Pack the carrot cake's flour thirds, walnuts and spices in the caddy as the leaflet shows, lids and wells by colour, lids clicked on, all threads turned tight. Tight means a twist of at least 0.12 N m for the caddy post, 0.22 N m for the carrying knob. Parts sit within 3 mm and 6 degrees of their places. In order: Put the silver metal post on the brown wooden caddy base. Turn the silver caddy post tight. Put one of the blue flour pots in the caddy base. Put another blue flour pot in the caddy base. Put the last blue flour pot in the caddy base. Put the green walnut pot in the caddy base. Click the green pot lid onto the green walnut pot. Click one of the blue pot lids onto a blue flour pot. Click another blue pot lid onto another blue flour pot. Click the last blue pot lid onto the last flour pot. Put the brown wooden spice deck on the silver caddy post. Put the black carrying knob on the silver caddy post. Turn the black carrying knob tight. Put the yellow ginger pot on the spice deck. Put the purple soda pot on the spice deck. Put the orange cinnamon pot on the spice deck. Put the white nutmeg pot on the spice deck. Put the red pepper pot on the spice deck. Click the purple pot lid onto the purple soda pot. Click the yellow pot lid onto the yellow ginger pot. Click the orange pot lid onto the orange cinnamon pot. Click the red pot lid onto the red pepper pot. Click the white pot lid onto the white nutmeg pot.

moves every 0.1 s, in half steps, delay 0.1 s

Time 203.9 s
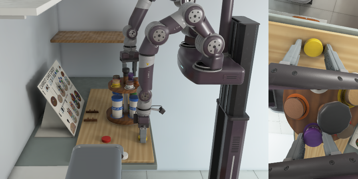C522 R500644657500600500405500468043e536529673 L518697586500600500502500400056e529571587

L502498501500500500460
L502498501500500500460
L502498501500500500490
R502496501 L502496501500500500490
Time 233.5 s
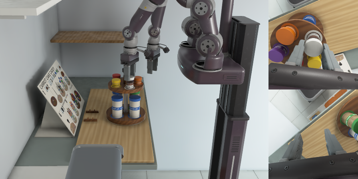C522 R532648687500600499455499411054e553524689 L501638629500600499452499412042e543527613

L503518499
L503520499
L503512499
hold
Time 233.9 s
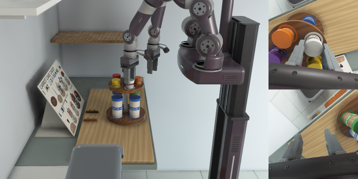C522 R532648687500600499455499411054e553524689 L501642629500600499452499412042e541530614

hold
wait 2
L503510499
L501518498
L501518498
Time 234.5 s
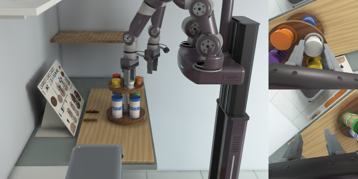C522 R532648687500600499455499411054e553524689 L501643629500600500452499412042e541530614

L503520499
L501520498
L501516498
L501504498
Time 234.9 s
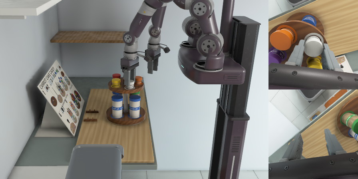C522 R532648687500600499455499411054e553524689 L501644629499600500452499412042e540531614

L501490498
L501488498
L503490499
hold
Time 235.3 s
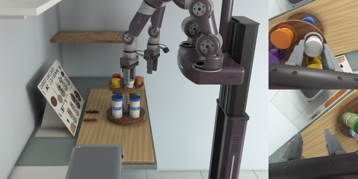C522 R531648687500600499455499411054e553524689 L500642629500600500452499412042e541530614

hold
hold
hold
hold
hold
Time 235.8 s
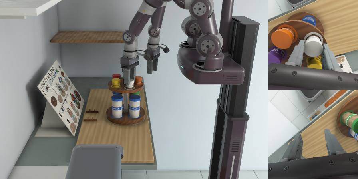C522 R531648687500600499455499411054e553524689 L501642629500600499452499412042e541530614

hold
L502506497
L504512498
L503508499
hold
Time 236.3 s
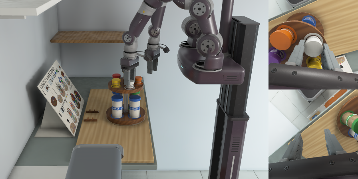C522 R532648687500600499455499411054e553524689 L501644629500600500452499412042e540531614

hold
L503502499500500500512
hold
hold
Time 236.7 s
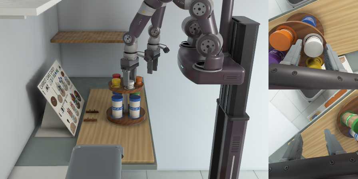C522 R532648687500600499455499411054e553524689 L501644629500600500452500412054e540531614

hold
L503492499
L503480499
L508462491
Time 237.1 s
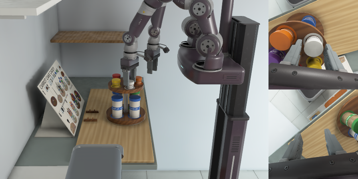C522 R531648687500600499455499411054e553524689 L501644629500600500452499412054e541531614

L521444480
L538446461
L555466440
L565482428
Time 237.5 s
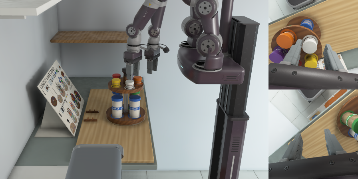C522 R531648687500600499455499411054e553524689 L505634624499600500452499412054e548523610

L567488425
L565490428
L563492431
L550500447
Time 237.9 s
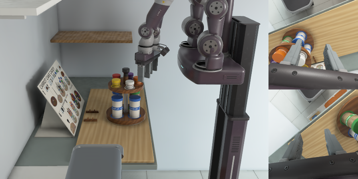C522 R532648687500600499455499411054e553524689 L518631609499600501452500412054e559517602

L530512470e501498491
L514516486e485500497
hold
L503502499
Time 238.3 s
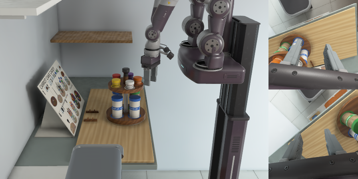C522 R532648687500600499455499411054e552524689 L525633601500600500452500412054e562516599

hold
hold
hold
hold
